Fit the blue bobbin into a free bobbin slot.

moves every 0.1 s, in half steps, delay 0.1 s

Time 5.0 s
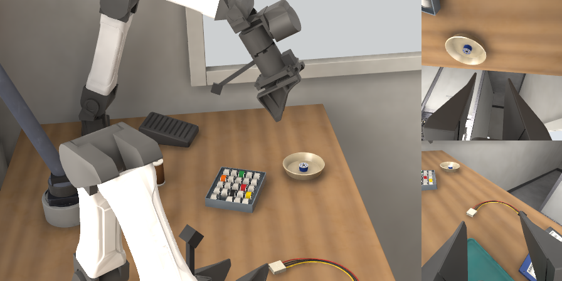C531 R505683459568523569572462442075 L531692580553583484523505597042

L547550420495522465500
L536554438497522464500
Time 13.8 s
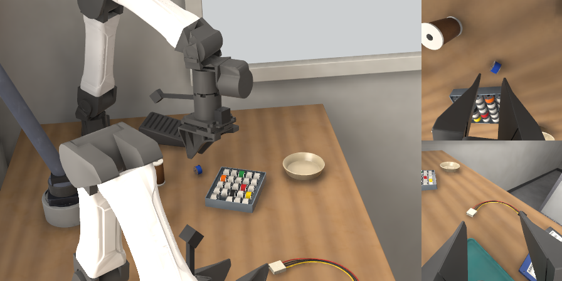C531 R505683459568523569572462442075 L481703568503599483569510572031

L502506499497536477500
L503508501495532478500
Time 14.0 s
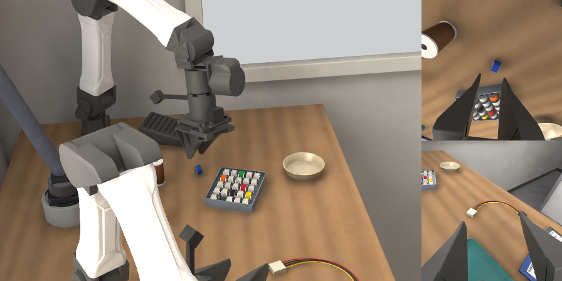C531 R505683459568523569572462442075 L481704568508598481577506563031

L503506501497522484500
hold
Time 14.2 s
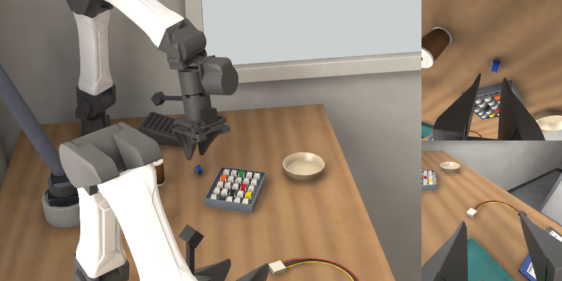C531 R505683459568523569572462442075 L481705568512597479583502556031

hold
hold
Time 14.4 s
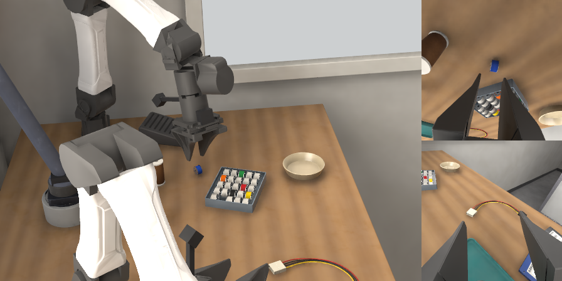C531 R505683459568523569572462442075 L481705568514597478584500554031

L504514498
L507526497
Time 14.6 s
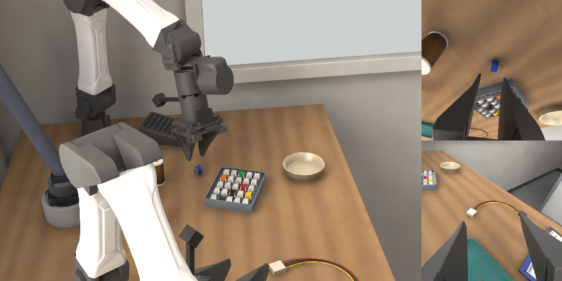C531 R505683459568523569572462442075 L481705568514597478584500554031

L508530499
L505526502
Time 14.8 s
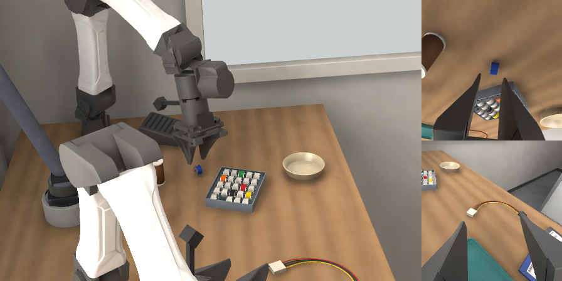C531 R505683459568523569572462442075 L482708568514597478584500554031

L503520503
L503514503
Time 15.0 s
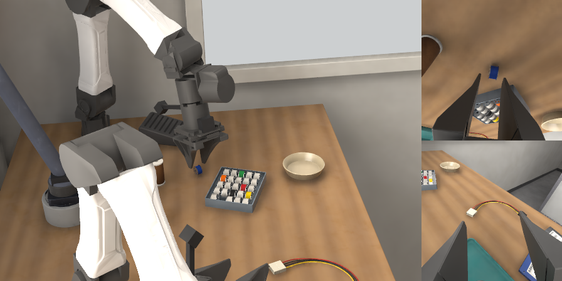C531 R505683459568523569572462442075 L482710568514597478584500554031

L503508501
hold
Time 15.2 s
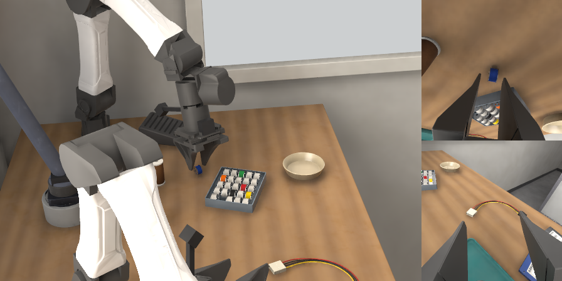C531 R505683459568523569572462442075 L482711568514597478584500553031

hold
L501502502500502500479
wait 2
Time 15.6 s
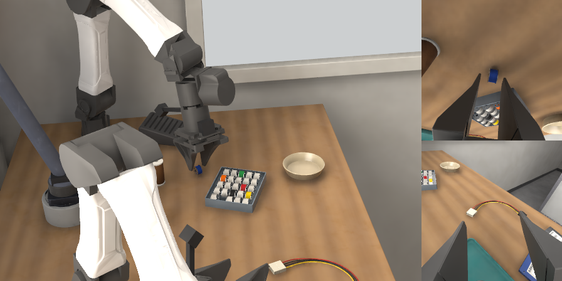C531 R505683459568523569572462442075 L482711568514597478585500553031

L502502499500500500500
hold
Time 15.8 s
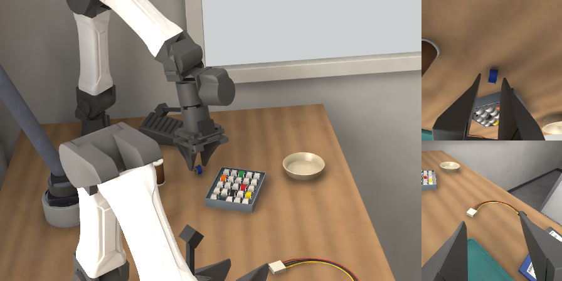C531 R505683459568523569572462442075 L482711568514597478585500553031

hold
hold
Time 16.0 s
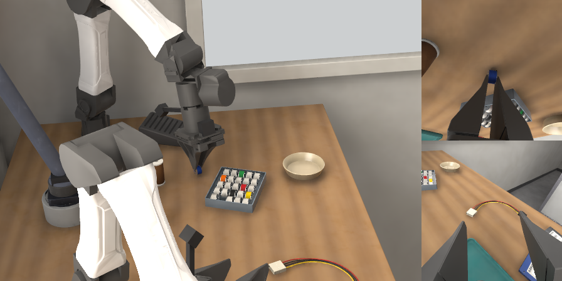C531 R505683459568523569572462442075 L482711568513597478585500553011

L502500499500500500497
hold
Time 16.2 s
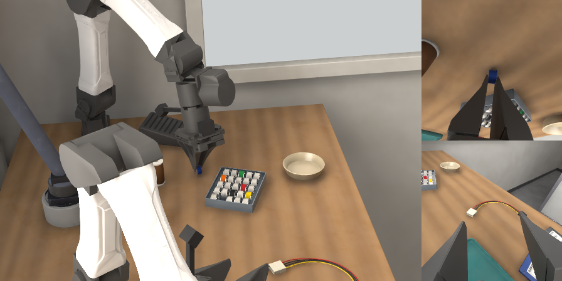C531 R505683459568523569572462442075 L482711568513597478585500553011

hold
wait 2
L505468491500514500500
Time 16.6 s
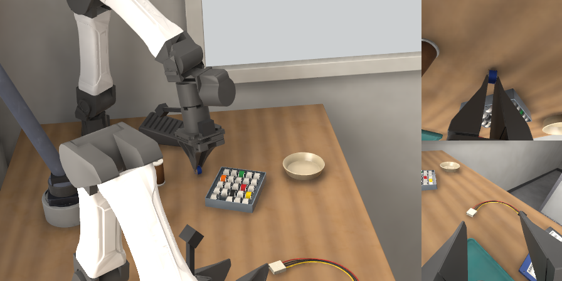C531 R505683459568523569572462442075 L482711568513597478585500553011

L509438481500526500500
L516440462500538500500
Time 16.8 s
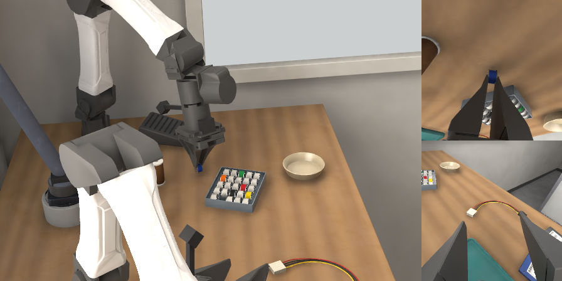C531 R505683459568523569572462442075 L483704566512597477590500544011

L522460446500542500500
L529480437500544500500
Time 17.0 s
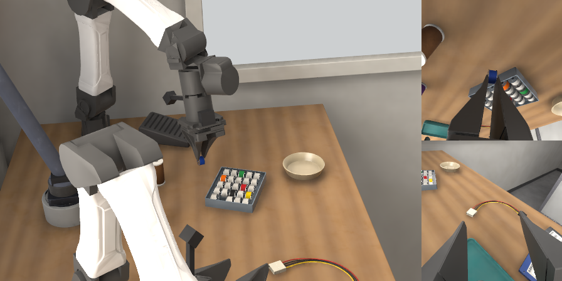C531 R505683459568523569572462442075 L485702562509597476594500535011

L532486435500546500500
L531494432501546502500
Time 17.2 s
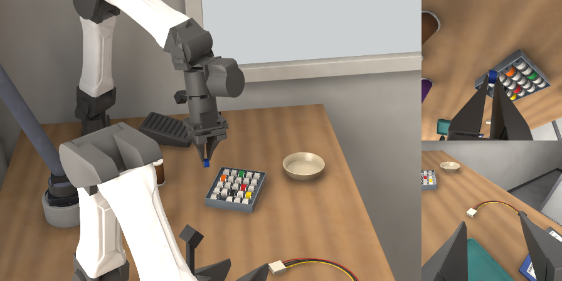C531 R505683459568523569572462442075 L488700556506597475598499521011

L530498430501546502500
L528504431499546503500
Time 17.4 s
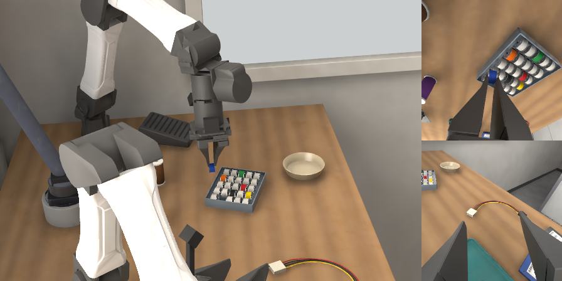C531 R505683459568523569572462442075 L491700549502597475600499506011

L524510437499546503500
L518516452501546502500
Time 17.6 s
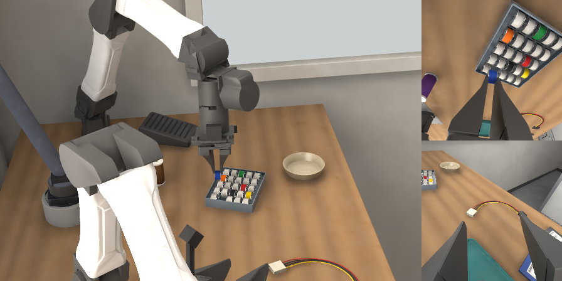C531 R505683459568523569572462442075 L494701543498597474600500492011

L508520470500542500500
L502516486500528500500
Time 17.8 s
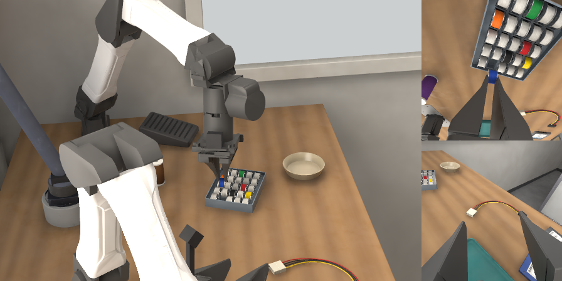C531 R505683459568523569572462442075 L495702540495597475598500478011

L499508494
hold
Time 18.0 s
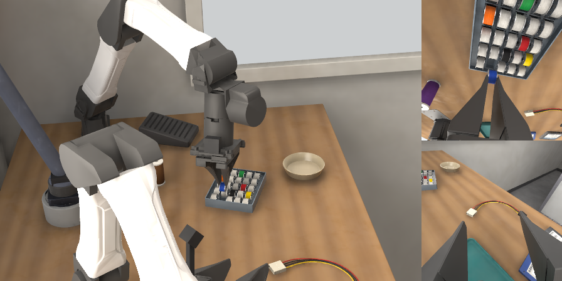C531 R505683459568523569572462442075 L495703539494597475596499473011

hold
L496510495499504503500
L491518495
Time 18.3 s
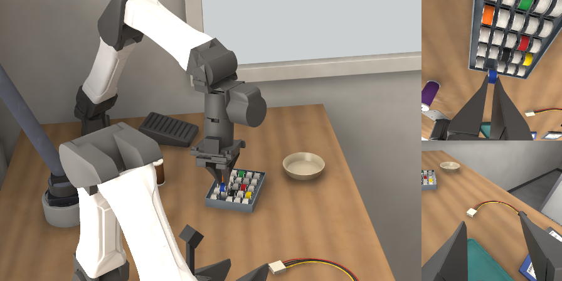C531 R505683459568523569572462442075 L495703539494597475596499473011

L492520497500504500500
L495516498
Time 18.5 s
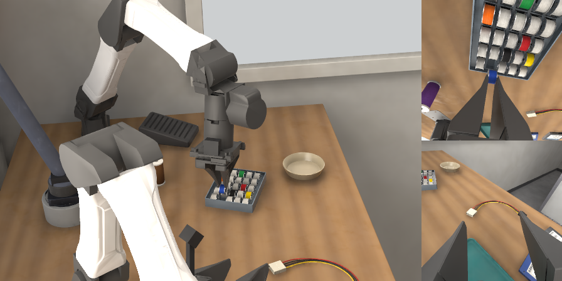C531 R505683459568523569572462442075 L494705539493597475596500472011

L499512498
L501510497
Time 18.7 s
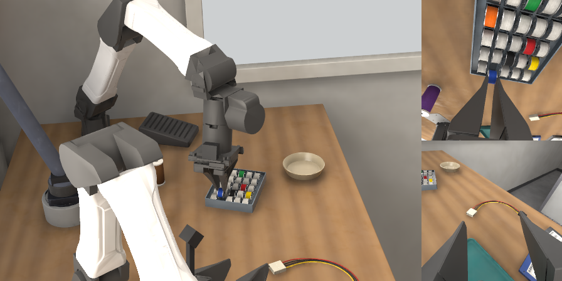C531 R505683459568523569572462442075 L494707539493597476596500471011

hold
hold
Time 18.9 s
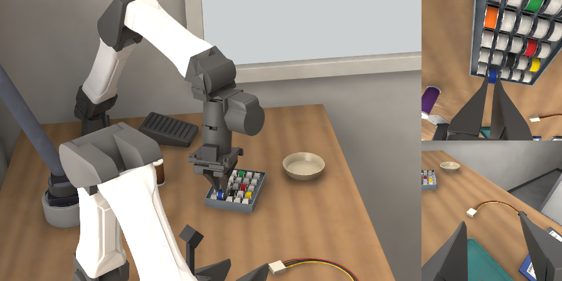C531 R505683459568523569572462442075 L494707539493597475596500471011

hold
L502506499
L501508497
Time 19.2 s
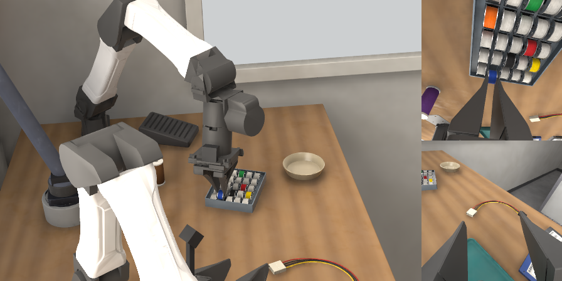C531 R505683459568523569572462442075 L494708539493597475596500471011

L499512498
L499516498
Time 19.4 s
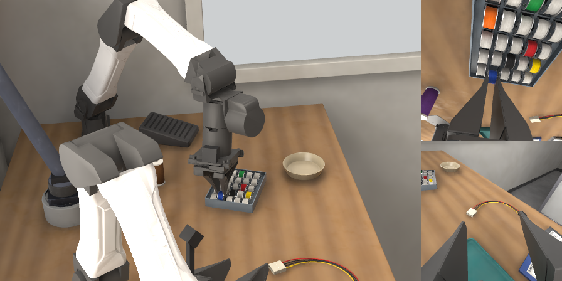C531 R505683459568523569572462442075 L494708539493597475596500471011

L499518498
L499524498
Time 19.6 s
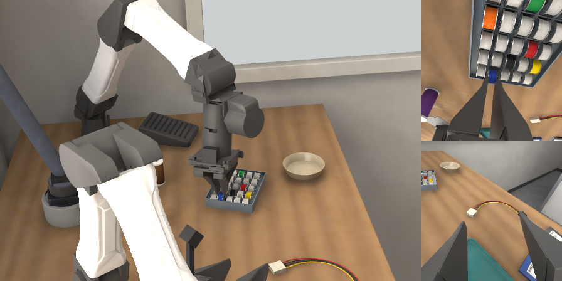C531 R505683459568523569572462442075 L494709539493597475596499471011

hold
L502522499501502502500
